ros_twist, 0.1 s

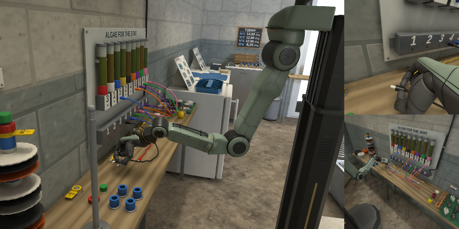R 703 174 805, 35 37 -86, 74 -67 1, 3, tips 22 39 129, 25 67 131, 8 54 76, -13 51 68. Camera 252 1183 1400, 20 -93 -31, -97 -23 5

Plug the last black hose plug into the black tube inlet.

twist: {linear: {x: -0.030, y: -0.102, z: 0.199}, angular: {x: -0.21, y: 0.06, z: -0.30}}
gripper: {position: 0.000}
thumb: {thumb_x: 0.002, thumb_y: 0.016, thumb_z: -0.006}
index: {index_x: -0.003, index_y: -0.018, index_z: -0.008}
middle: {middle_x: 0.000, middle_y: 0.000, middle_z: 0.000}
ring: {ring_x: 0.000, ring_y: 0.000, ring_z: 0.000}
